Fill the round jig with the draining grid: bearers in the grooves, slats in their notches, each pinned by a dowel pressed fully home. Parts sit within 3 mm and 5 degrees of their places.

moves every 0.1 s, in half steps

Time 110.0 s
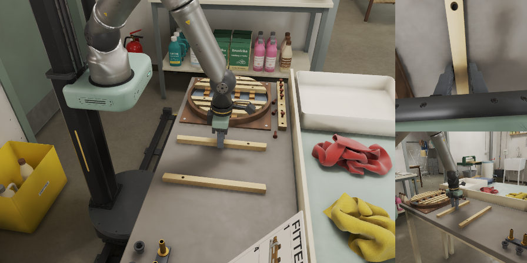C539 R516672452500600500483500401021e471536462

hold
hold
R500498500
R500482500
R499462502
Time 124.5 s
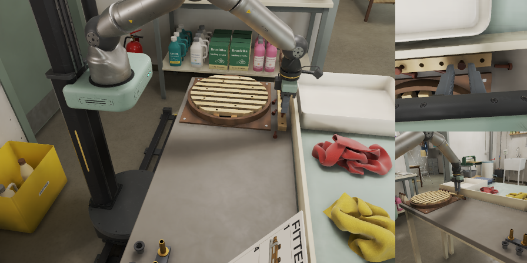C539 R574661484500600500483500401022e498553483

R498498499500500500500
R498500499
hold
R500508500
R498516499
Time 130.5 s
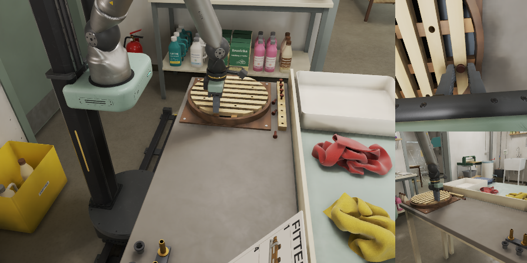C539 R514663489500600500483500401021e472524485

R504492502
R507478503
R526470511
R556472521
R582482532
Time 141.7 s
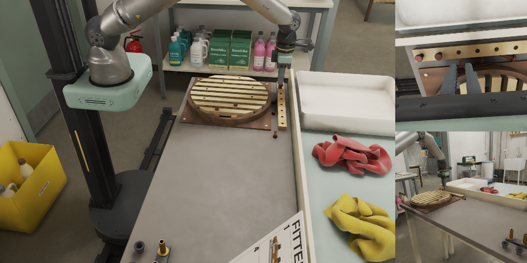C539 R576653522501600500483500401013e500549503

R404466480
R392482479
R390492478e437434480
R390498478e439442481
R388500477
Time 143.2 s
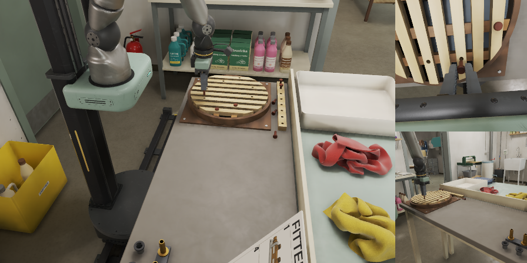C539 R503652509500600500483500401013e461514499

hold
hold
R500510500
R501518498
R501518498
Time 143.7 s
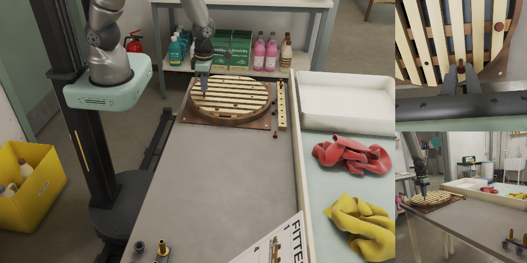C539 R503654508500600500483500401013e463515499

R500516500
R498518499
R498522499
R500520500
R500520500
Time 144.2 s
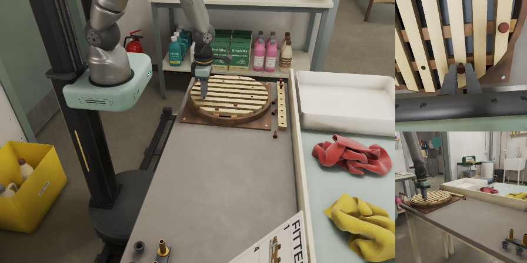C539 R503659508500600500483500402013e467518499

R500522500
R500522500
R498524499
R500522500
hold
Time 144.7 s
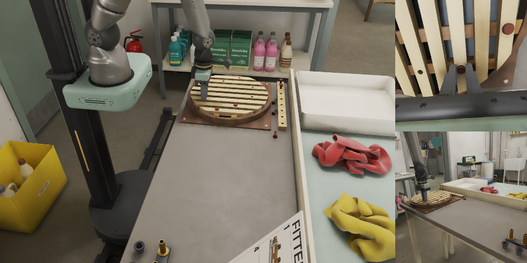C539 R503663508500600500483500401013e471520500

R500510500
R500504500
R500500500
hold
hold
R500500500500500500510
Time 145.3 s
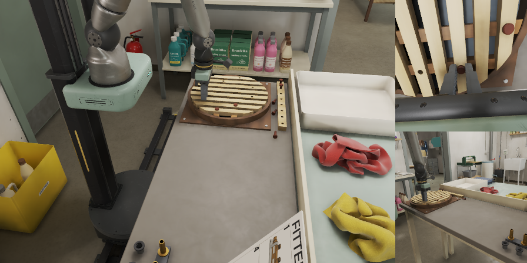C539 R503663508500600500483500401013e471520500

R500500500500500500508
hold
hold
R502492501
R506476502
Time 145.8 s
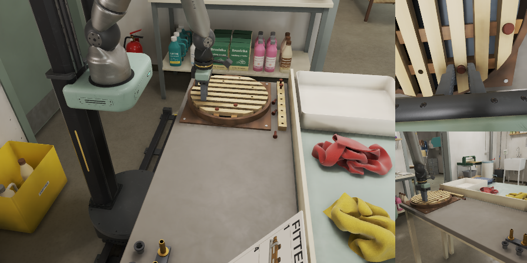C539 R504662508500600500483500401021e471520500

R527470509
R560474518e505504493
R588482528e526518494
R599490533
R605496535
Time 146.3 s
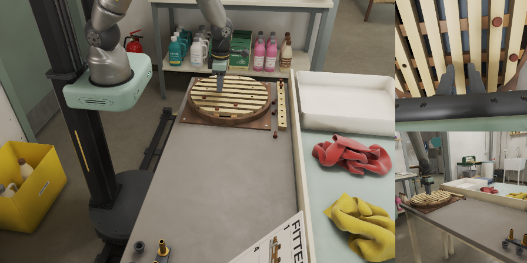C539 R521656514500600500483500401021e474522499

R605498533
R605500533
R605500535
R605500535
R605502533
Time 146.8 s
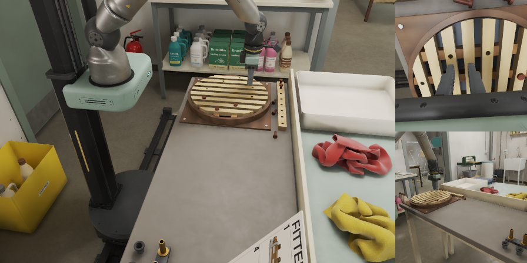C539 R551655523500600500483500401021e489535502

R605504533
R604506532
R594510530
R580516527
R558520518
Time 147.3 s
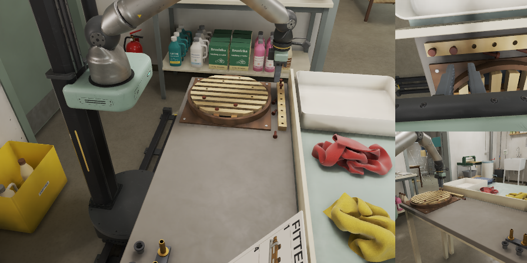C539 R578658532499600500483500402021e503554509

R531522509
R512518503
hold
R502502501
hold
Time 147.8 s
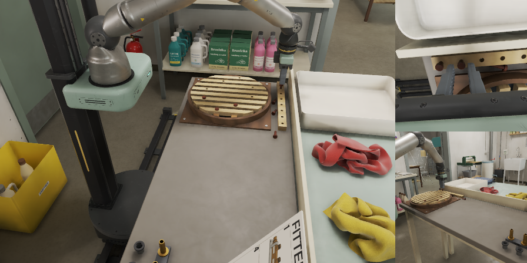C539 R582661533500600500483500401021e506560511

hold
R501508498e503508493
R501516498
R500518500
R499512502
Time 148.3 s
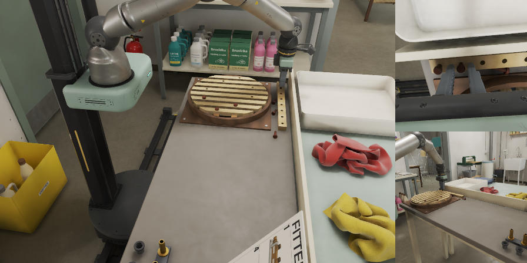C539 R582664533500600500483500401021e506562510

hold
R500504500
R500502500500500500479
hold
hold
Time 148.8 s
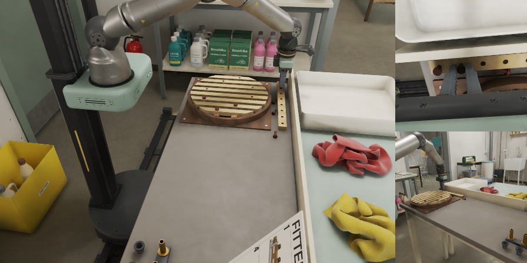C539 R582665533500600500483500401013e507562510

hold
R500496500
R500482500
R497464501
R483444499
R463432495
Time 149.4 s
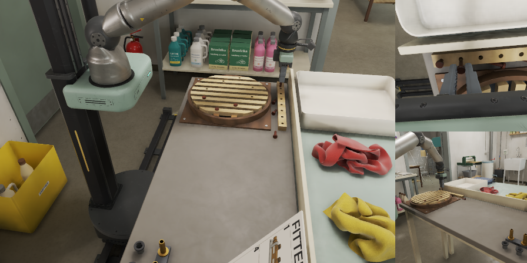C539 R581659533500600500483500401013e504556509

R431442493
R405464489
R392482488
R390492489
R390496489e443438487
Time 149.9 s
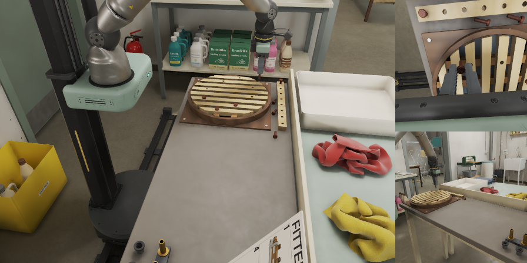C539 R555648531501600500483500401013e488534506

R388498488e442444489
R388500488e441450495
R390502489
R392502488
R394504488
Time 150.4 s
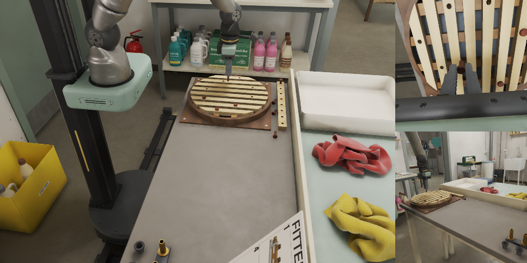C539 R524648527501600500483500401013e471520505

R406508491
R425510493
R452514495
R475516498
R491512501
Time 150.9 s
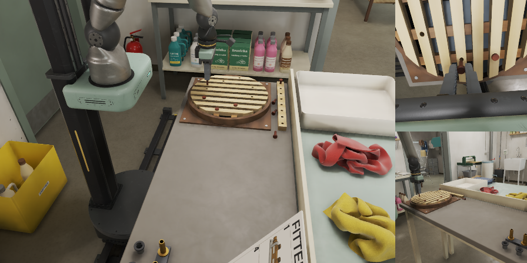C539 R507652526500600500483500402013e464515507

R498504499
hold
hold
R501508498
R501518498
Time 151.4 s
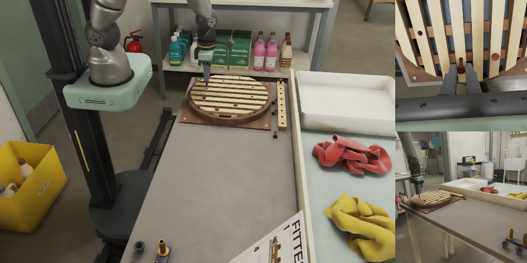C539 R506652526500600500483500401013e465516507

R503520499
R500518500
R500518500
R498524499
R501530498
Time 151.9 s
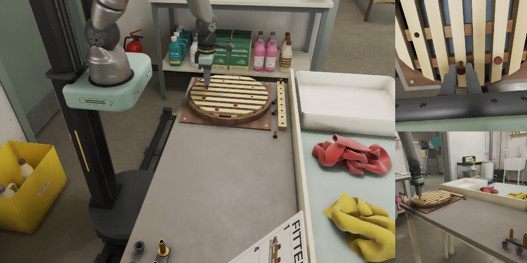C539 R507656526500600500483500401014e469518508

R501530498
R500520500
R500520500
R500522500
R501522498
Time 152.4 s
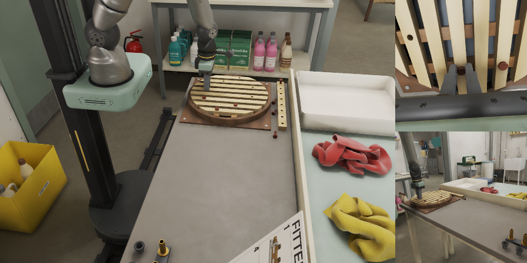C539 R507662525500600500483500401013e474521509

hold
R501510498
R500506500
R500502500
hold
hold
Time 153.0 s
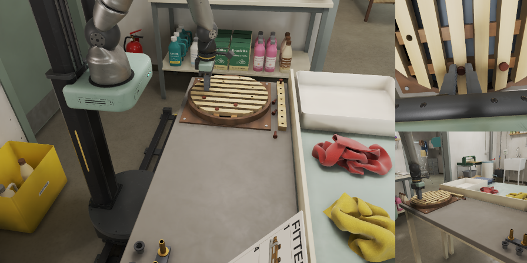C539 R507663525500600500483500401013e474521509

R501502498500500500510
R501502498500500500508
R500502500
hold
R500496500
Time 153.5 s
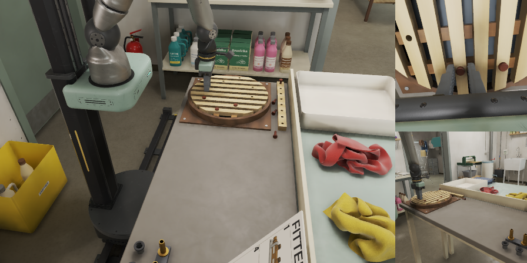C539 R507663525500600500483500401021e474521509

R499488502
R499482502
R500482500
R500488500
hold
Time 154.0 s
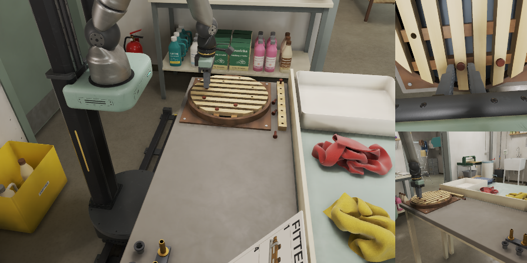C539 R506659525500600500483500401021e471519508

hold
R500500500500500500479
hold
hold
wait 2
R500506500
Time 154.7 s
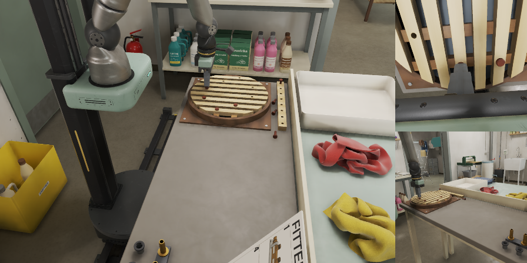C539 R506659525500600500483500401000e471519508

R500514500
R500514500
R500512500
R500514500
R502514501
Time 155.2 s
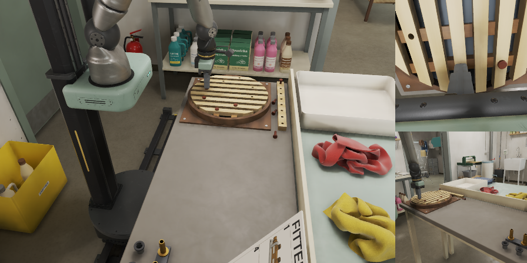C539 R506661525500600500483500401000e473520509

hold
R500510500
R500504500
R500500500
R500494500
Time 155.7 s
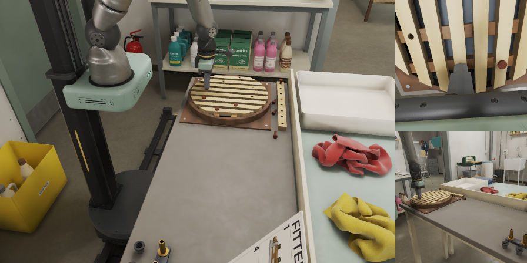C539 R506661525500600500483500401000e473520509

R500488500
hold
hold
hold
R500500500500500500521
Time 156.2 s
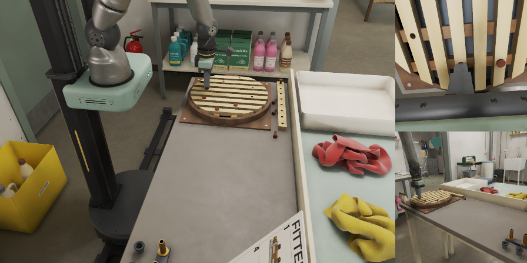C539 R506660525500600500483500401000e471519509

hold
hold
hold
R504492502
R508478501
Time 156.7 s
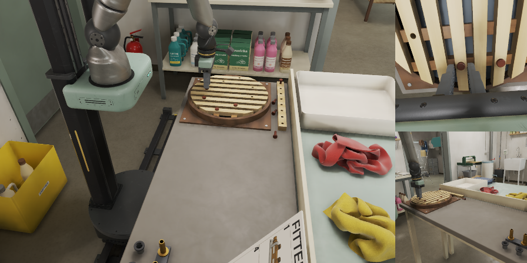C539 R507659525500600500483500401021e471519508

R528470505
R559472514e510506487
R585482520499500502503e531522489
R598490524e545532497
R604496526
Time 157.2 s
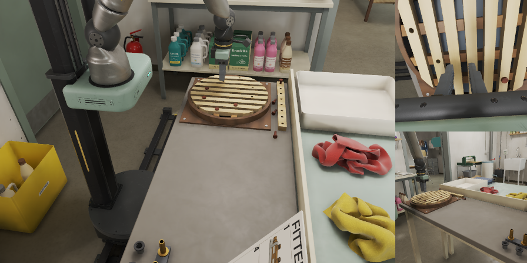C539 R524653529499600499483499402024e475522506

R607500525
R607500525501500498500
R607500525
R607500525
R607502525
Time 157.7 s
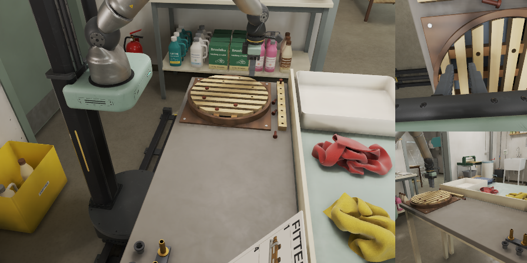C539 R554653536499600500483500402024e491536509

R605506524
R603512523
R593520521
R576528516
R549532512
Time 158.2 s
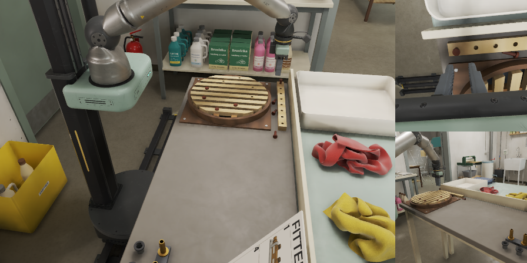C539 R579656542499600500483500402024e505558515

R524530506
R508522501
hold
R500502500
hold
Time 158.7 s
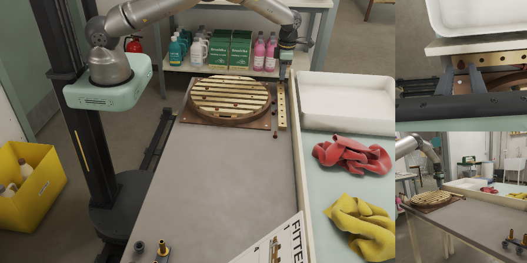C539 R584662543500600500483500401024e507563516

hold
R500508500
R500516500
R500516500
R500512500
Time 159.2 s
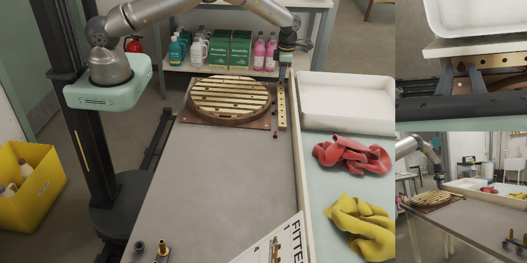C539 R584664543500600500483500401024e508565516

R500508500
hold
hold
R500500500500500500476
hold
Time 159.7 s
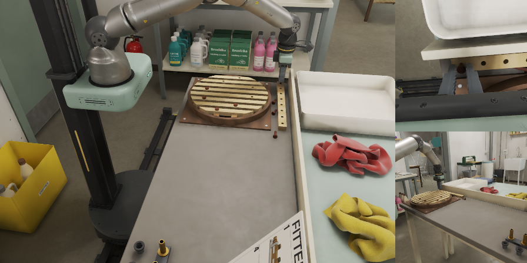C539 R584665543500600500483500401016e508565517

hold
hold
R500498500
R500484500
R496466498e493480491
R486446498
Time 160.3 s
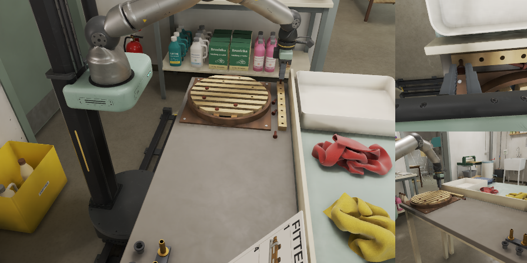C539 R583660543500600500483500402013e507563516

R468432500
R436442497
R411462495
R398480494
R393490497
